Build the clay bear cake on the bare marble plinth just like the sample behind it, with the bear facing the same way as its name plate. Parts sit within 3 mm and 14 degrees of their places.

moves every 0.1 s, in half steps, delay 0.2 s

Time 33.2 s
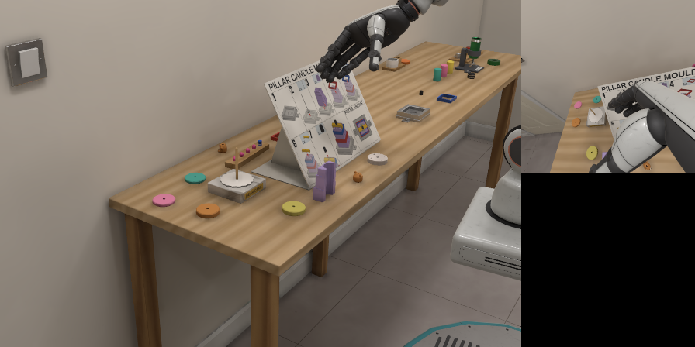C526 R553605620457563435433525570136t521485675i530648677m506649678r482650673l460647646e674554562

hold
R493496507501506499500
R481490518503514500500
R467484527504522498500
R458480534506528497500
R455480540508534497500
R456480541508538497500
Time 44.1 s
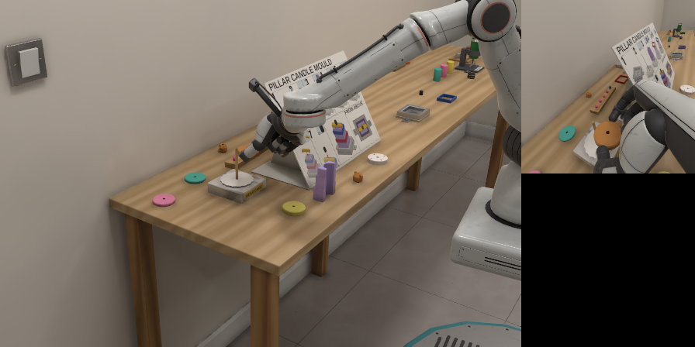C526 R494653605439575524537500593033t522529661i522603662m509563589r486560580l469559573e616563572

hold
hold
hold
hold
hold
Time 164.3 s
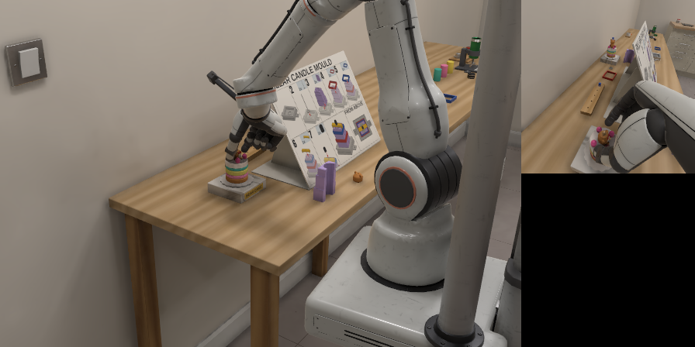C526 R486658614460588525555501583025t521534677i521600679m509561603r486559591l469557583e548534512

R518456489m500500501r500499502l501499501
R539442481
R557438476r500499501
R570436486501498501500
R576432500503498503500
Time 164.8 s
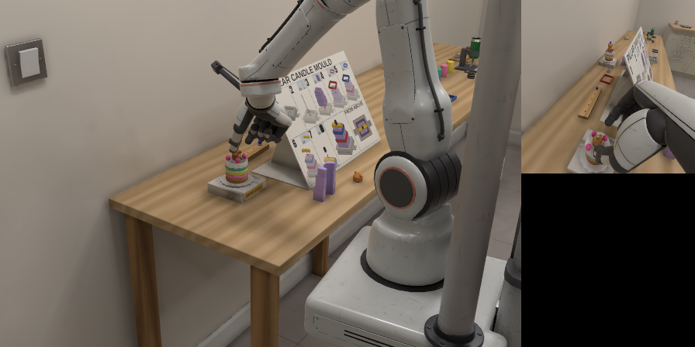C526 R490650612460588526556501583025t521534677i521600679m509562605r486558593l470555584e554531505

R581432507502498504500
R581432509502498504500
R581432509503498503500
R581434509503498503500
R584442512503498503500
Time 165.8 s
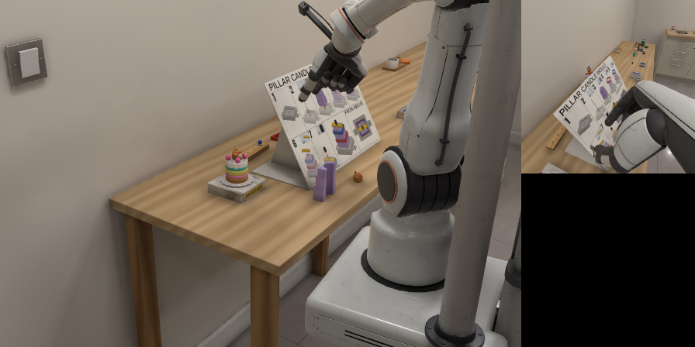C526 R533618615453584528552501585025t521534677i521600679m509562605r486557594l470555584e572531473

R554510509
R551518509501500501500
R550520511501500501500
R549522509501500501500
R546528507503498503500
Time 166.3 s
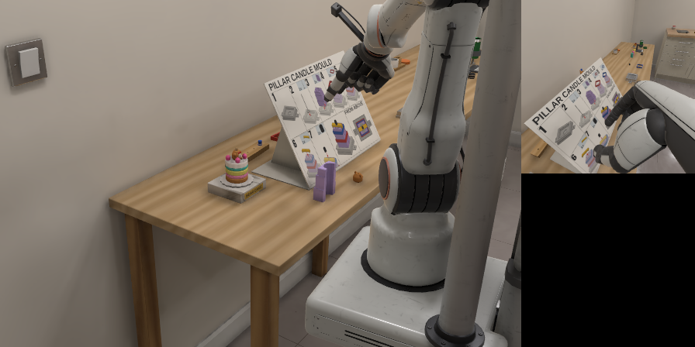C526 R548620618450582529551501586025t521534677i521600679m509562605r486557594l470555584e568530474

R543534507
R544534508501500501500
R546538509501500501500
R546546509503500503500
R544552508503500503500
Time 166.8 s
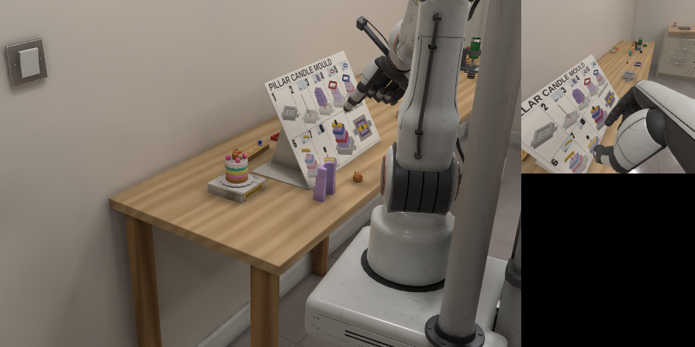C526 R560628620448580529550501587025t521534677i521600679m509562605r486557594l470555584e567529482

R546560507
R545576504501500501500
R540588501503498503500
R532596497
R522598493
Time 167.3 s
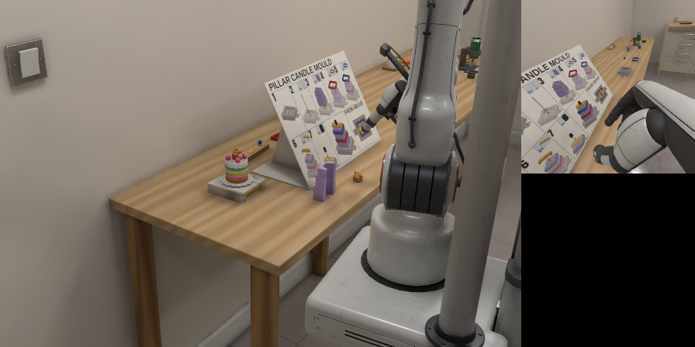C526 R573644623446578530549501587025t521534677i521600679m509562605r486557594l470555584e571529498

R511596491
R504584490
R501566490
R498542493
R498518496
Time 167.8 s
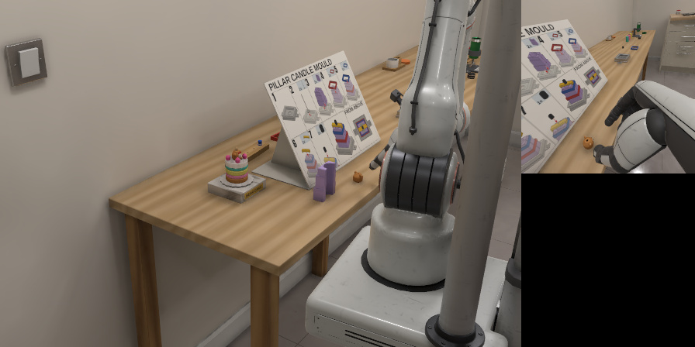C526 R579667622444578530548500588025t521534677i521600679m509562605r486557594l470555584e581535520

hold
hold
hold
hold
hold
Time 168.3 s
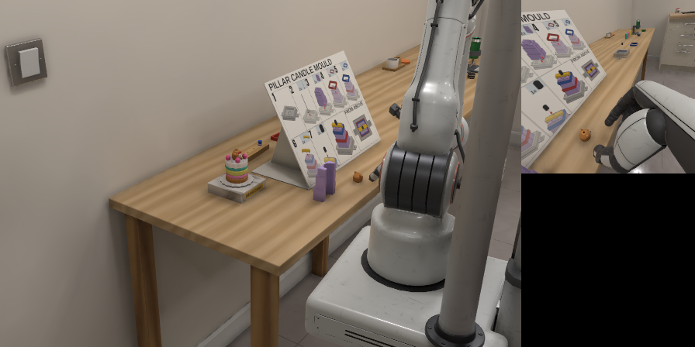C526 R579675621445578530548500588025t521534677i521600679m509562605r486557594l470555584e583538525

R497498500
hold
R497498500
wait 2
R485506508
R472514518
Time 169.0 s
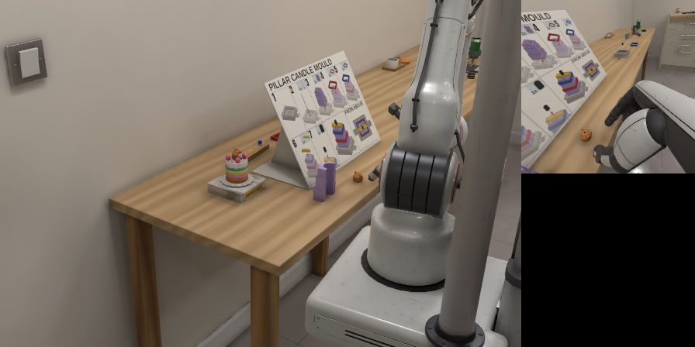C526 R578675621445578530548500588025t521534677i521600679m509562605r486557594l470555584e583538525

R466518523
R465518520
R472516515
R479514511
R485512508
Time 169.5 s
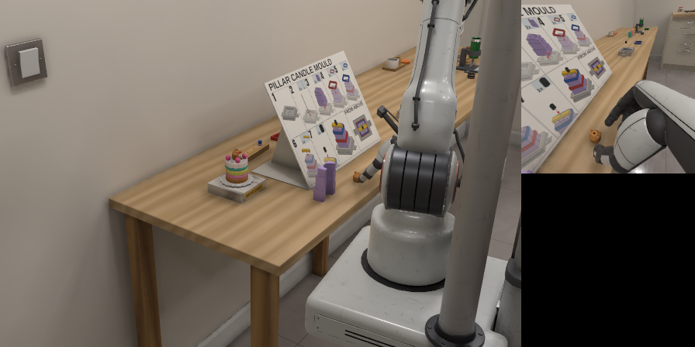C526 R572679626445578530548500588025t521534677i521600679m509562605r486557594l470555584e581540531

R486512506
hold
hold
hold
R499500499i500499499
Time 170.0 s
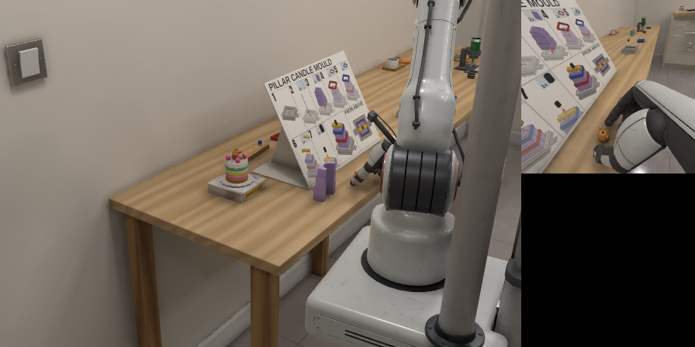C526 R568682628445578530548500588025t521534677i521599678m509562605r486557594l470555584e580542535

Rt500503500i500495499
Rt500508500i500490500
Rt500512500i500489500
Rt500512500i501489500
Rt499505500i500494500
Rt499500499i500498499
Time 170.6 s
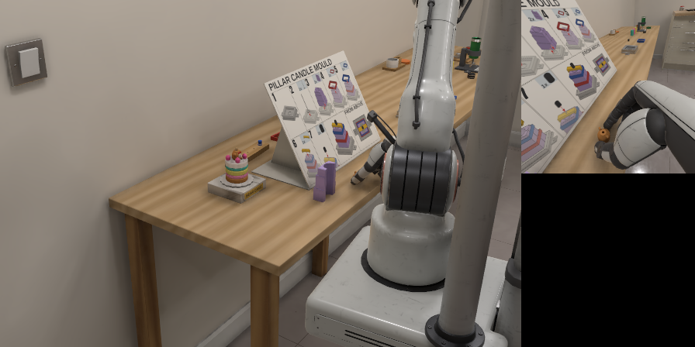C526 R568682628445578530548500588011t522543677i522589678m509562605r486557594l470555584e580542535

Rt500504498i501495498m500500497r500500498l500501498
Rm500499495r500500496l501500496
Ri500497499m500499495r500500496l501501496
Rt500504499m500500495r500500496l501501496
R499496499r500501497
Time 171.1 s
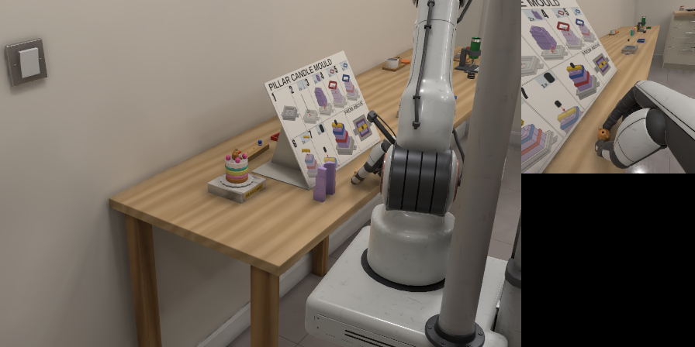C526 R568682628445578530548500588009t522544676i522587678m509561602r486557591l470556582e580542535

R499486499m500501497r499501497l500501498
R499472499
R499454499
R496442499
R492426500
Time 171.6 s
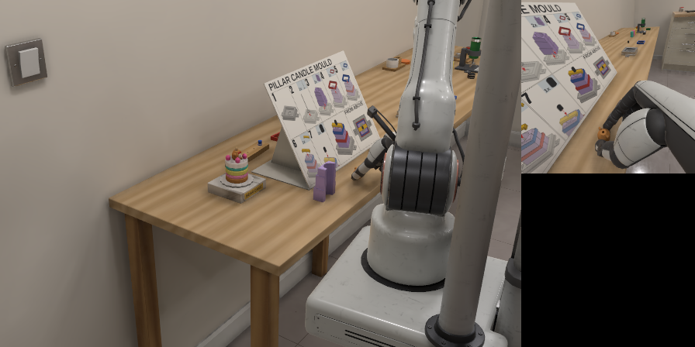C526 R568678628445578530549500587010t522544676i522587678m509562597r486558586l470557578e579541532

R487412499
R486400498i501496499m500500499r500501499
R486396498t500505499i501495499m500500498l500500499
R487400499m500500497r500501498l500500498
R486404501t500506499i500494499m500500497r500501497
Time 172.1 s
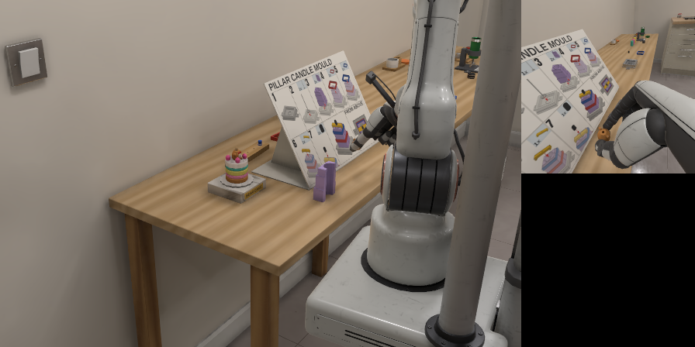C526 R565655628445578531549500587010t522544676i522587678m509563597r486558586l470557578e573532513

R486412501m500500497r500501497l501501498
R489416500l501501498
R489420500m500500498r500501498
R484418499500500500500
R483418498500502500500
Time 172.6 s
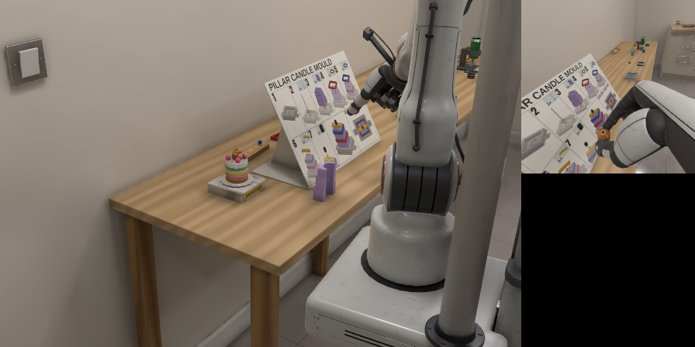C526 R562631628445578531549500587009t522544677i522587678m509563593r486560583l469558575e569529493

R477424495500504500500
R470440491499506501500
R464450489499508501500
R464458489500510500500
R464474489500510500500
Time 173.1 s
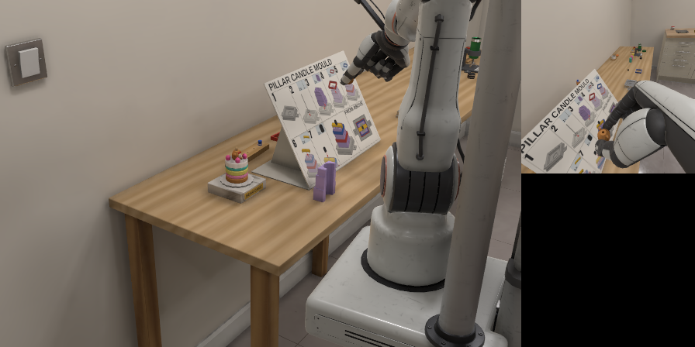C526 R555611626447578533552500585009t522544677i522587678m510563592r486560582l469558574e567529479

R466488487500510500500
R466494487500510500500
R466496487499510501500
R464496489499512501500
R463498487500512500500
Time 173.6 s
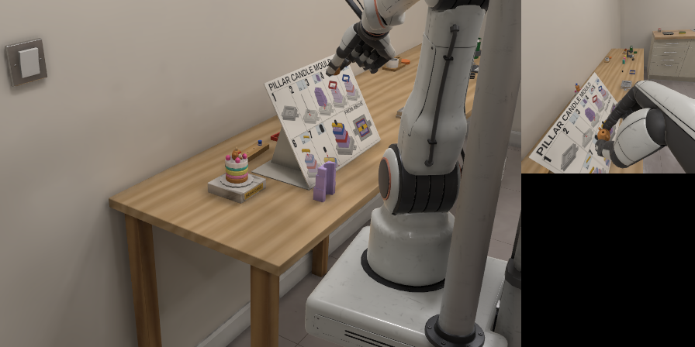C526 R546606623450578538561500580009t522544677i522587678m510563592r486560582l469558574e569531472

R461506486500514500500
R457514485500516500500
R454516485500516500500
R453518484500516500500
R441528478499522501500
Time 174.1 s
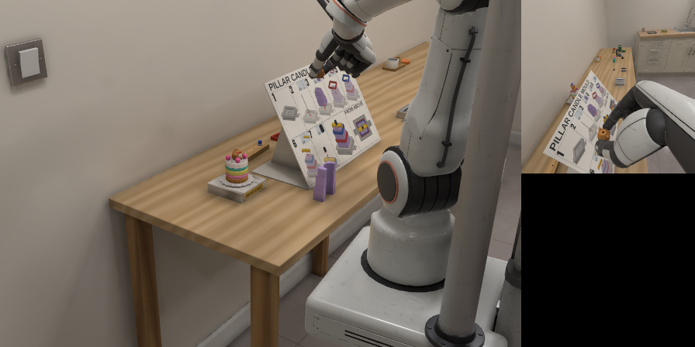C526 R536608620456578545571500570009t522544677i522587678m510563592r486560582l469558574e574531471

R427538473499528501500
R417548469500532500500
R412554468500532500500
R411560470500534500500
R412564471497536500500
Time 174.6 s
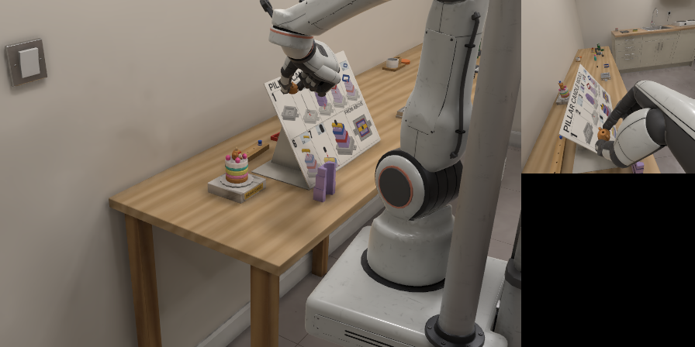C526 R518617613469577555587500550009t522544677i522587678m510563592r486560582l469558574e573529483

R417568472497534500500
R421572474499534501500
R425572475499534501500
R431570477497532503500
R444562481497526503500
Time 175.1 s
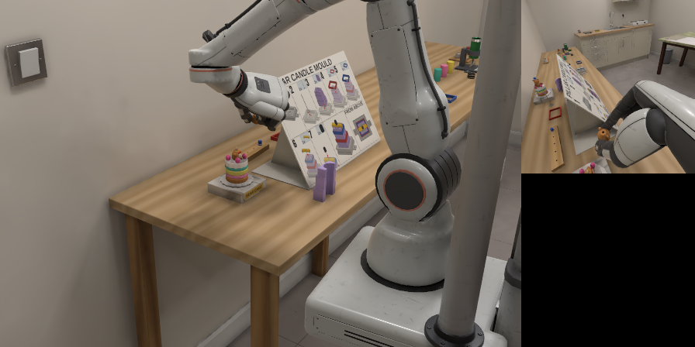C526 R496634606489577563598499518009t522544677i522587678m510563592r486560582l469558574e547533505

R458550486497520500500t502506499i501494498
R477530492497512500500
R493512496497504503500
hold
Rt500504499i500497499m500500501
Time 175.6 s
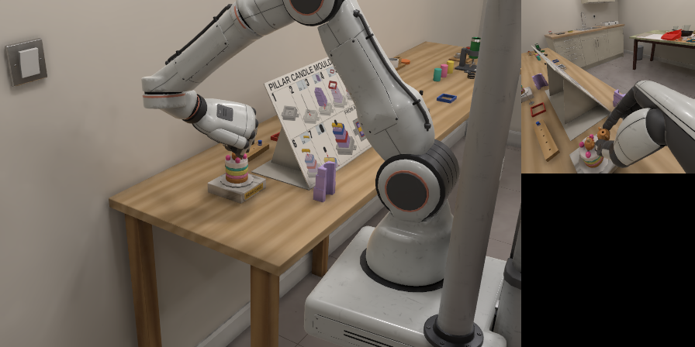C526 R485647602502577564600499498009t523544677i522587678m510563592r486560582l469558574e525544515

Rt499503499m500500502r500499502l500499502
Rm500500503r500499503
Rt500503499m499500503l501499503
R504498501r500500502
hold
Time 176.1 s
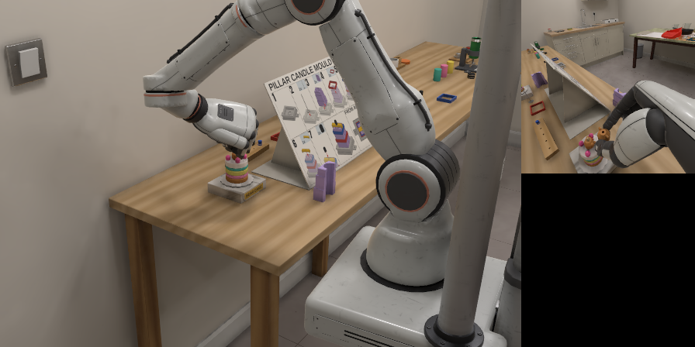C526 R485647601501578563600500498010t522544677i522587678m510563594r486559584l469558576e525544515

hold
hold
R501502523
R500504544499502499500
R501508550
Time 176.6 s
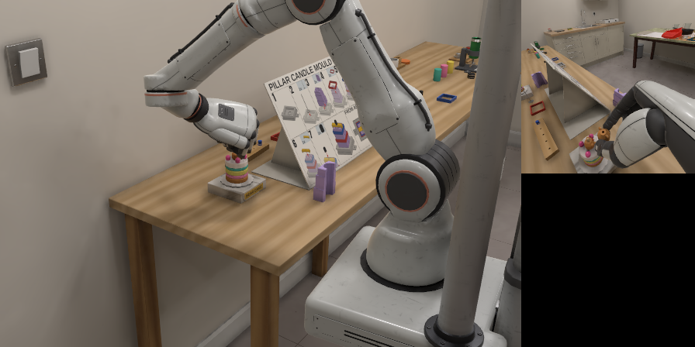C526 R485647602501578563600500498010t522544677i522587678m509563595r486559586l470557578e526544515

R502508540
R502510524501500499500
R503512508
R500514500
R501512499
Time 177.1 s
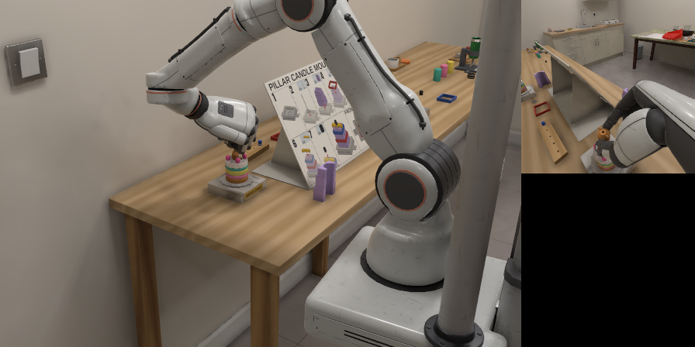C526 R485650612503578562600498497010t522544677i522587678m509563595r486559586l470557578e522548521

R501514499
R501514499
hold
R503502500
R503500500
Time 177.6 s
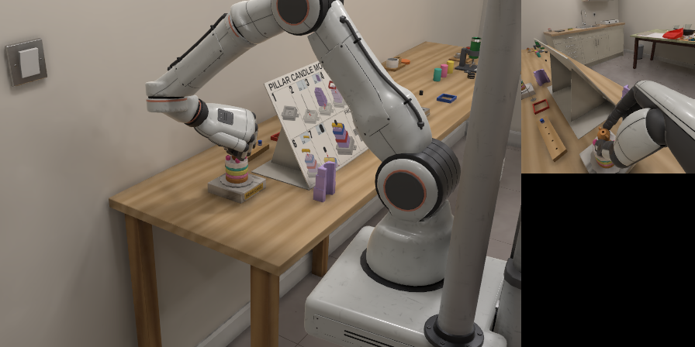C526 R485654612503578562600498497010t523544677i522587678m509563595r486559586l470557578e521550522

hold
Rt499502499i500497499m500500501
Rt500501500i500499500
Rt500499500i500501500m500500499
Rt500499500m500500499
Rt500498500i500502500
Rt500497500i499503500
R501496499t500494500i499507500m500500502r500500501l500500501
Rt499493500i499509500m500498505r500498504l500499503
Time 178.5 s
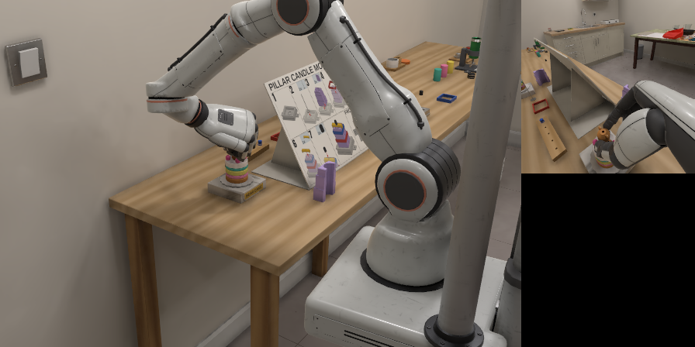C526 R485654612503578562600498497013t523542677i522589678m509562595r486559586l470557578e521550522

Rm500498506r500498505l501498504
Rm500499505r500498504l501498504
Rm500500503r500500503l500500502
Rm500501503r500500503l500500502
Rm500501503l500500502
hold
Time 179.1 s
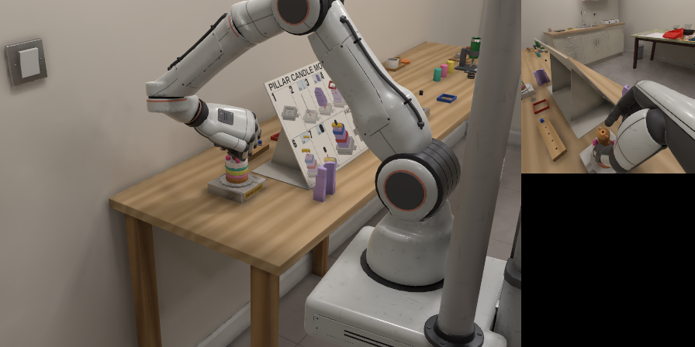C526 R485654612503578562600498497024t522534677i521599678m509560602r486557592l470555582e521550522

R503496500
R501482496m499501501
R502470489
R502464474
R501466460m500500501
R502470453
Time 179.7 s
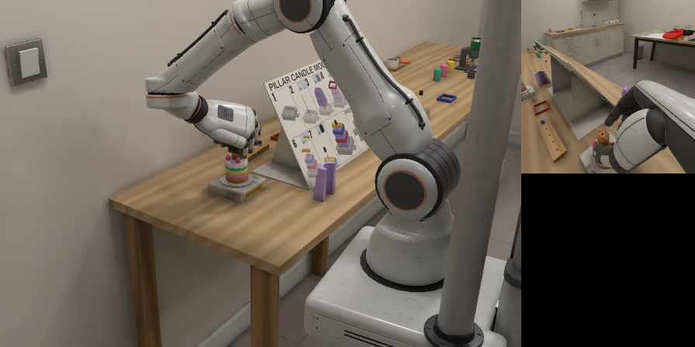C526 R485651611503578562600498497025t522534677i521599678m509562605r486557593l470555584e522548520

R501476457
R503486476
R501496493
hold
hold
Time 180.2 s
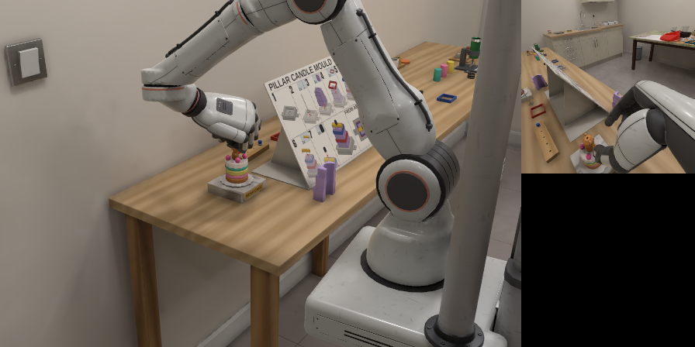C526 R485644601503578562600499498025t522534677i521599678m509561605r486557593l470555584e526543514

R503498500
Rt499495501i499507501
Rt499480503i499520503
Rt499463501i499539500
Rt500460498i500539497
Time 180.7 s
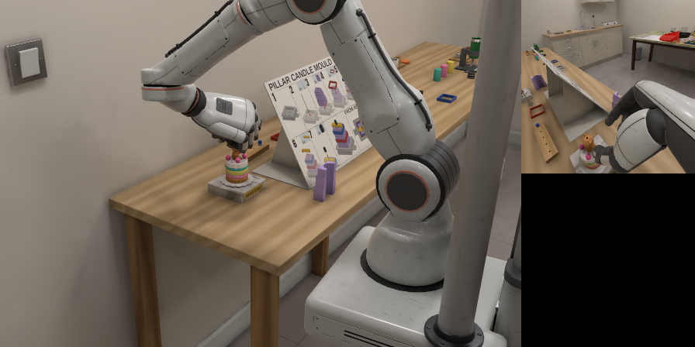C526 R485644601503578562600498497026t522533677i521601678m509561605r486557593l470555584e526544514

Rt501471496i502526496
Rt501485497i502511497
Ri501503499
hold
R501498501t499503501i499498501
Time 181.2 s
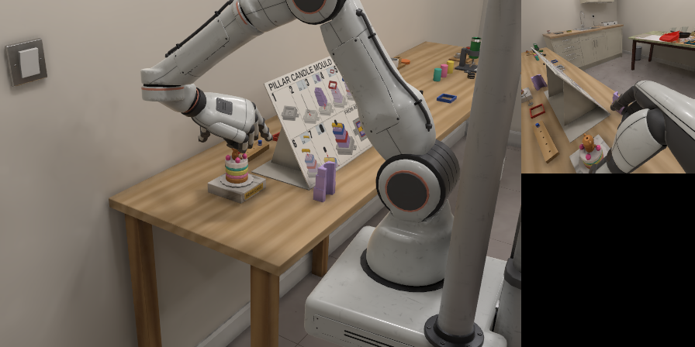C526 R485644601503578562600498497097t522485675i522645677m509562606r486557593l470555584e526544514

R498502520494494500500t499508501i499492500
R496506543487488499500t500514501i500488500
R494508565482482499500t500513501i500489500
R491512581477476498500i500488500
R493516594477474498500i500487500
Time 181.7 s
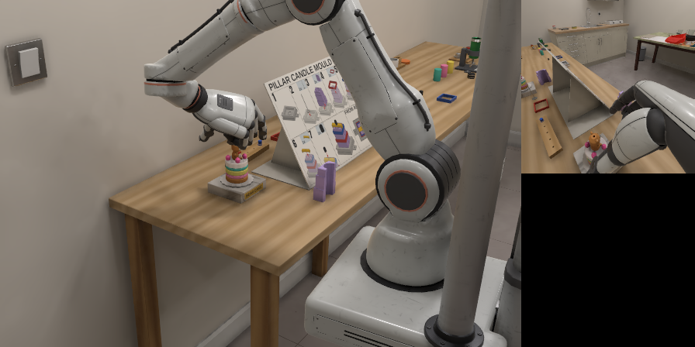C526 R484645607500582557600498503082t521494677i521634678m509562606r486557593l470555584e526544516

R494520601477474498500t500502498i500488500
R500522606479474499500t500508499i500488498
R506526609482478499500t500510499i500488490
R514532606486482498500t500511500i501488484
R521538604490486499500t500512500i502488482
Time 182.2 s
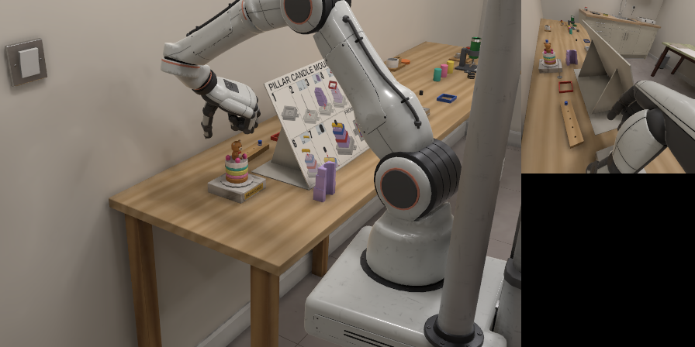C526 R481651633491593537596499526060t521506677i521614677m509562606r486557593l470555584e525551530

R528540599494490500500t500511497i502489489
R534540596497492500500t500511490i502490495
R535542595500494500500t501511482i501491499
R539544593500496500500t502509482
R544544582499494499500t502510488i501495500
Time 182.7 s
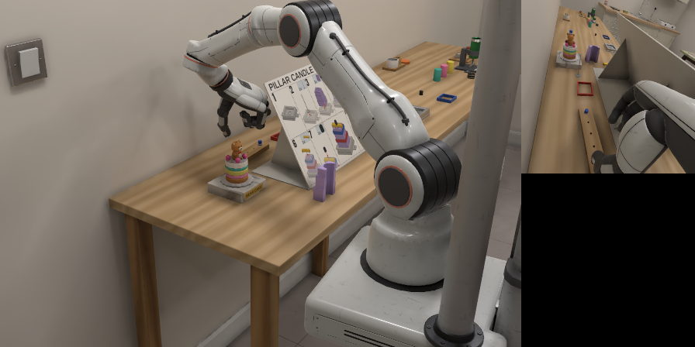C526 R488662661490596526593500536032t522525670i524595657m509562606r486557593l470555584e524566547

R550544567496492499500t502510495i501496500
R549538545496490499500t501509499
R542528522496492499500i500498500
R524512506499494499500t500503500
R508502500501498499500t500503500
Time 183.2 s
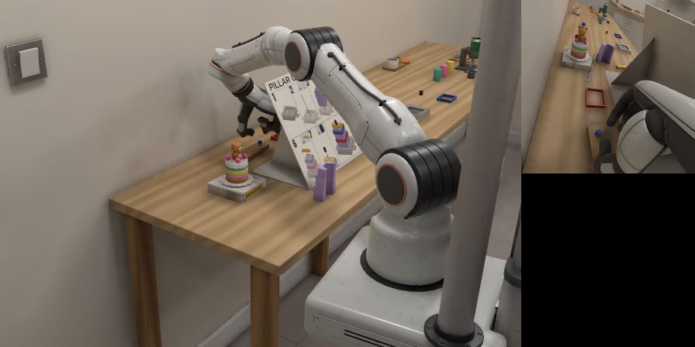C526 R500674678490597520590501543013t524540655i525588657m509562606r486557594l470555584e527582560

Rt500504500
Rt500500499i500498499
Rt500503498i500496498m500500498r499500498l501501499
Rt500500499i500499499m500501500r499500500l501500500
R501498496t500503499i500497499m500500498r500500499l500500499
